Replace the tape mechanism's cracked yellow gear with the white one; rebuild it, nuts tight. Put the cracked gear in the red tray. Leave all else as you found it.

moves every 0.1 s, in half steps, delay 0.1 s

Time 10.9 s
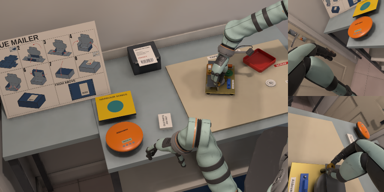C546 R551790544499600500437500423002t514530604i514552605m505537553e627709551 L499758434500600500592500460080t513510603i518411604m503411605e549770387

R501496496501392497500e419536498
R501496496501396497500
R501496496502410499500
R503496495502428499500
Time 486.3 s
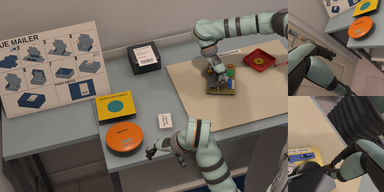C546 R551788545499600500544500410003t513529604i513552605m506538553e606726547 L499758434500600500592500460080t513510603i518411604m503411605e549770387

hold
R501496497500500500500
R501496497
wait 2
R501498497
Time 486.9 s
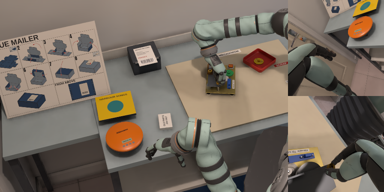C546 R551788544500600500543500410003t513529604i513552605m506538553e606726547 L499758434500600500592500460080t513510603i518411604m503411605e549770387

R501502497
R501502497
R501500497
hold
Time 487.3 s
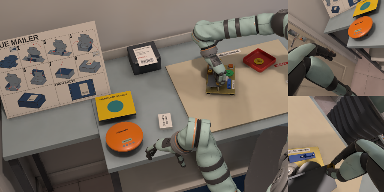C546 R551789544500600500543500410003t513529604i513552605m506538553e606727547 L499758434500600500592500460080t513510603i518411604m503411605e549770387

hold
R503498495501504502500
R503498495501510502500
R501496497500528500500
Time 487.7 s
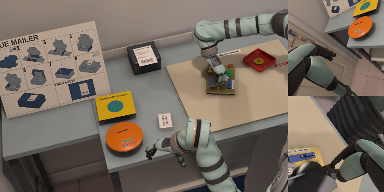C546 R551790544500600500541500409003t513529604i513551605m506538553e606727547 L499758434500600500592500460080t513510603i518411604m503411605e549770387

R501498497500550500500
R501498497500574500500
R501496497498594501500
R503498497498602501500
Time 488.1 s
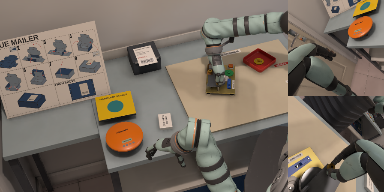C546 R551790544500600500497500400003t513528604i513551605m506538553e613727547 L499758434500600500592500460080t513510603i518411604m503411605e549770387

R504498499501604502500
R504498499501604502500
R501498497500602500500
R501498497500600500500
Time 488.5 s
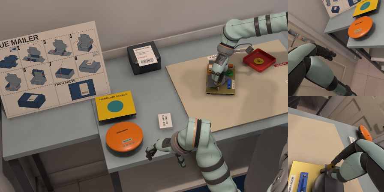C546 R552790544500600500427500432003t512529604i513552605m506538553e632724546 L499758434500600500592500460080t513510603i518411604m503411605e549770387

R504498499501598502500
R503498495501592502500t503510497e534486493
R502498493498586501500e538542475
R501498496500590500500
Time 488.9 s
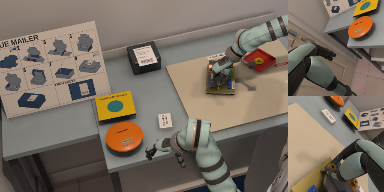C546 R552790544501600500400501496003t512530604i513552605m506538553e641717546 L499759434500600500592500460080t513510603i518411604m503411605e549770387

R501498496503598501500
R501498497503604501500
R499498498503606501500
R497498499502600499500
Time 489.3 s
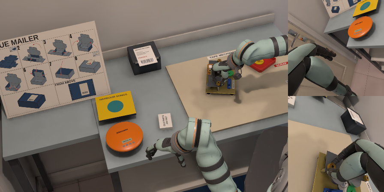C546 R552790544500600499424501565003t513530604i513552605m506538553e645736536 L499758434500600500592500460080t513510603i518411604m503411605e549770387

R500496500502584499500
R500496500503566497500
R500498500501546497500
R499498498502526499500
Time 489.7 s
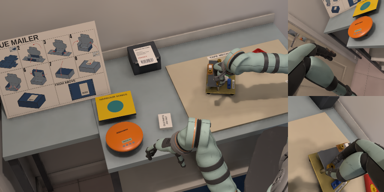C546 R552790544499600499471501596003t513529604i513551605m506538553e634756524 L499758434500600500592500460080t513510603i518411604m503411605e549770387

R499496498502512499500
hold
hold
R502498499502496499500t501509498i501492498
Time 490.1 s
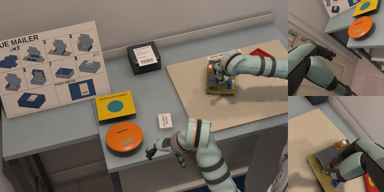C546 R551790544499600500479500598003t513529604i513551605m506538553e630760520 L499758434500600500592500460080t513510603i518411604m503411605e549770387

R502498499502490499500t500503499i500497499
R501496497500472500500t500499500i500501500
R501496497500450500500i500502500
R501498497500426500500t500498500i500502500
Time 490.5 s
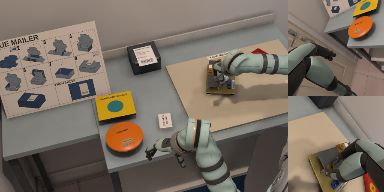C546 R551790544500600500464500593005t513527605i513552605m506538553e633756523 L499759434500600500592500460080t513510603i518411604m503411605e549770387

R503498497500406500500t500498500i500502500
R503496497500396500500t500498500i500502500
R503496497498394501500
R501496496498398501500
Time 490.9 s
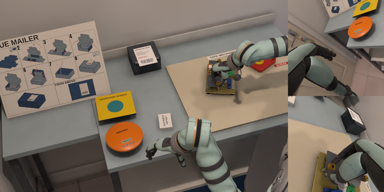C546 R552790544501600500412500548009t513525605i513555605m506538553e645737536 L499758434500600500592500460080t513510603i518411604m503411605e549770387

R501496496498404501500t500498500m500500501
R501494504498410501500
R501492508501416502500m500499505
R499492504501414502500m500500505
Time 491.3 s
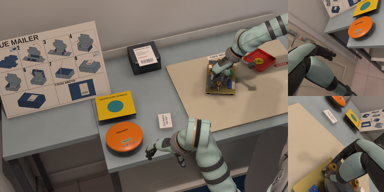C546 R552790544501600501402501479011t513523605i513555605m506538553e640714547 L499758434500600500592500460080t513510603i518411604m503411605e549770387

R499494498498406501500i500501500m500500505
R499494496498398501500m500500502
R499496496498394501500m500500502
R498496494500396500500
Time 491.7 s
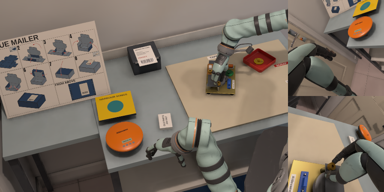C546 R552790545500600500441500419011t513523605i513556605m506537559e631721547 L499758434500600500592500460080t513510603i518411604m503411605e549770387

R498496494502396499500m500500502
R499496496502402499500
R501496496501416497500m499500502
R503496497501434497500
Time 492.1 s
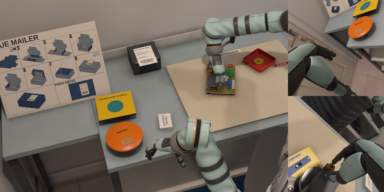C546 R551790544499600499513499401011t513523605i513557605m506537560e614726548 L499758434500600500592500460080t513510603i518411604m503411605e549770387

R503496497502454499500
R501496497502472499500m500500501
R501498497502488499500
R501498497502496499500
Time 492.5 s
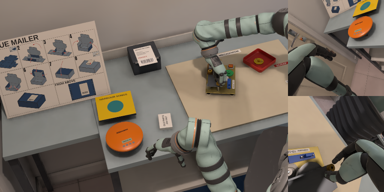C546 R552790544499600499542500409011t513523605i513557605m505537562e606726547 L499758434500600500592500460080t513510603i518411604m503411605e549770387

hold
R501496496
Rt500505500i500497500
R501496497500502500500i500496500
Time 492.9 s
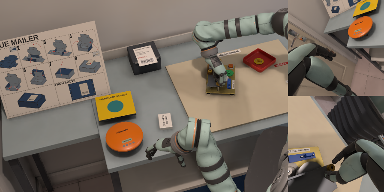C546 R552790544500600500543500410011t513523605i513557605m505537562e606726547 L499758434500600500592500460080t513510603i518411604m503411605e549770387

Rt500505500
R501498497500502500500t499500500i500496500
R501498497500504500500i500496500
R501496496500506500500i500496500
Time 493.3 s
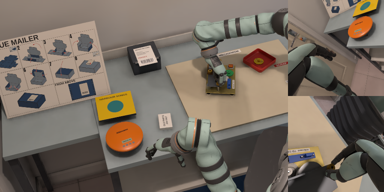C546 R552790544500600500542500409006t513526605i513552605m505537562e606726547 L499758434500600500592500460080t513510603i518411604m503411605e549770387

R501496497500514500500t500502499i500499500
R500496500500534500500t501507498i501496499
R500496500500558500500t501511497i501493497m500500497
R502496499500580500500t501512496i502490496
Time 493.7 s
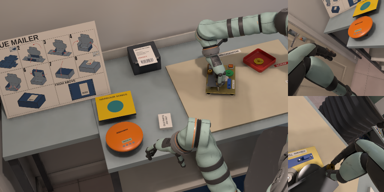C546 R551790544500600499523499403005t513527604i513551605m505537562e608726547 L499758434500600500592500460080t513510603i518411604m503411605e549770387

R504496499500596500500t501510497
R504496499500602500500t502510497m500500497
R504496499501604502500
R504496499501604502500m500500497
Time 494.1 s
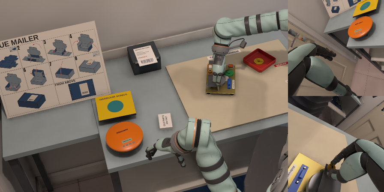C546 R552790544500600500453500412003t511528604i514551605m505537558e624724548 L499758434500600500592500460080t513510603i518411604m503411605e549770387

R504496499500600500500
R504498499500594500500m500500498
R504498499503590501500
R503496495501582502500t503508498m500500498e523474499
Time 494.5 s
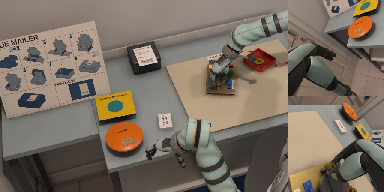C546 R552790545501600500406501467002t512530604i514552605m505537556e637716547 L499758434500600500592500460080t513510603i518411604m503411605e549770387

R501496491499576503500e537544477
R502498493498580501500e543594458
R503496497500592500500i501489497m500501498
R501496497503602501500
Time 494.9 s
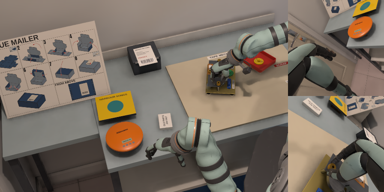C546 R552790544501600498404501527003t512529604i514552605m505537554e644722543 L499758435500600500592500460080t513510603i518411604m503411605e549770387

R499496498504606501500
R499496498504600499500
R499496498502586499500
R499496498502570499500
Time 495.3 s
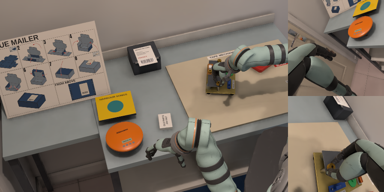C546 R552790544499600499448501585003t513529604i513551605m505538552e640746532 L499758434500600500592500460080t513510603i518411604m503411605e549770387

R499496498502550499500
R501496497502532499500
R501496497
R499496498501504497500
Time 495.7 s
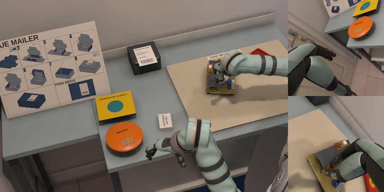C546 R552790544499600499479500598004t513528604i514551605m505538552e631758522 L499758434500600500592500460080t513510603i518411604m503411605e549770387

hold
R501496497
Rt502507498i501494498
R501496497500496500500t500502500i500498500
R501496497500486500500t500499500i500501500
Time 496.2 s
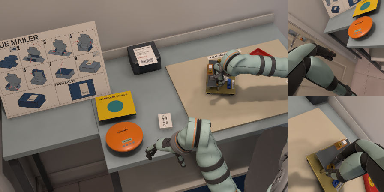C546 R551790544500600500479500598004t513528604i514550605m505538552e630759522 L499758434500600500592500460080t513510603i518411604m503411605e549770387

R501496497500468500500t500498500i500501500
R501496497500446500500t500498500i500502500
R503498497501422502500t500497500i500502500
R503498497501404502500t500497500i500503500
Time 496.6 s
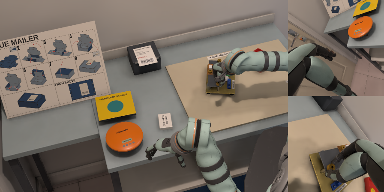C546 R551790544500600500456500590007t513526605i513553606m505538552e636752528 L499758434500600500592500460080t513510603i518411604m503411605e549770387

R503496495500396500500t500497500
R503496495498396501500
R501496497498402501500m500499504
R500494500498410501500m500499505e464388550
